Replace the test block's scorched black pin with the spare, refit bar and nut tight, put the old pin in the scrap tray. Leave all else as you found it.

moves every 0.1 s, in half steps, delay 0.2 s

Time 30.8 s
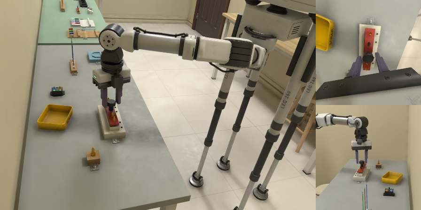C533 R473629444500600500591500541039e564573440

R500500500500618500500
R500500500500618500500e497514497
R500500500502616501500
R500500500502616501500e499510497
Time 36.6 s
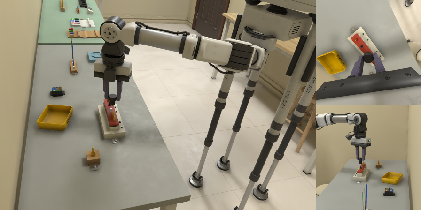C533 R476622448500600500600500497029e567570439

R556536558500454500500e539518475
R536566537501470498500e523526481
R517582520501484498500e508532486
R507576509e500534489
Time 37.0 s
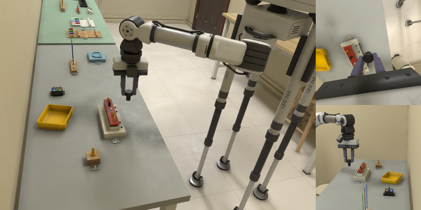C533 R488631459500600500595500530028e576572434

R503558503e499526493
R500536500
R500520500
R500510500
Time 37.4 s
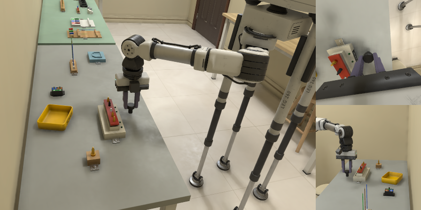C533 R489642460500600500595500532028e575577433

R500504500500500500516
hold
hold
hold
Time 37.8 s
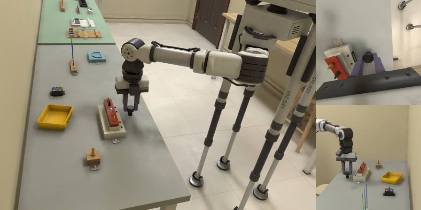C533 R489643460500600500595500532041e575578433

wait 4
R500502500
hold
hold
hold
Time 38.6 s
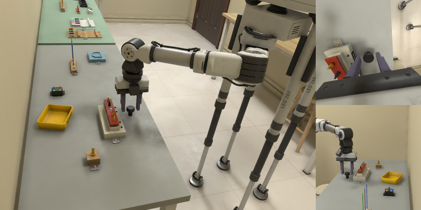C533 R489643460500600500595500532044e575578433

R500482500
R499458497500500500497
R493430491
R482416481e494462515
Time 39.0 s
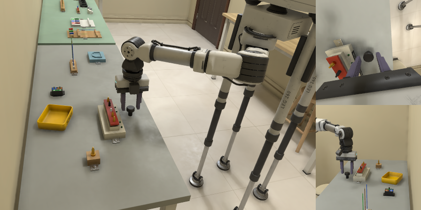C533 R488639460500600500595500532044e575577433

R464434463e477474519
R447464445500500500500e462496519
R444490442e458510517
R454500450e461512516
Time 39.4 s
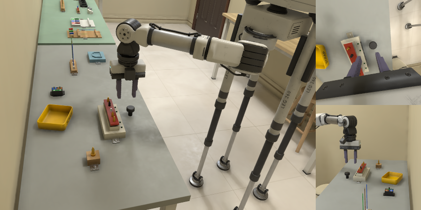C533 R480625451500600501595500532041e571572436

R468504467e474510511
R482506481
R491506490
R495504496
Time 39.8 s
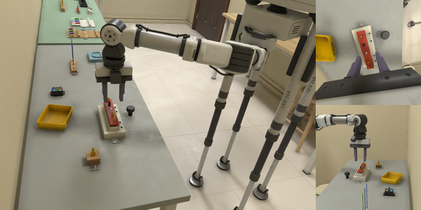C533 R474626444500600500595500532041e564574439

hold
hold
hold
hold
hold
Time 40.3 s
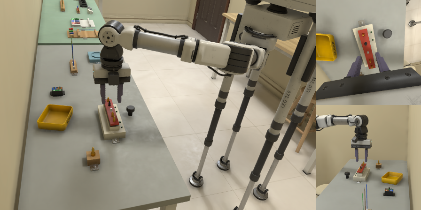C533 R473626444500600500595500532041e564575439

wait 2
R498516499500500500497
R499532497
R499538497
R498534499
R500528500
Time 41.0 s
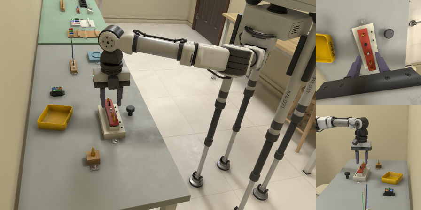C533 R473632444500600500595500532041e564578438

R500520500
R500512500
hold
hold
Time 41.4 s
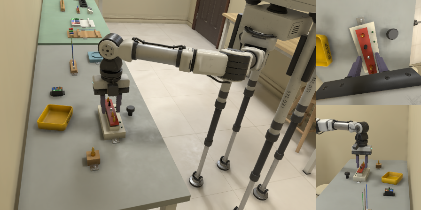C533 R473636444500600500595500532038e564580438

R500500500500500500462
hold
hold
hold
hold
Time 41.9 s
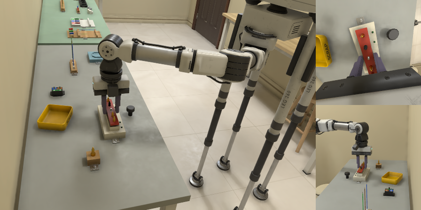C533 R473637444500600500595500532028e564580438

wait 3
R500484500e503486503
R498466499e500480506
R491452501e493476512
R478452501
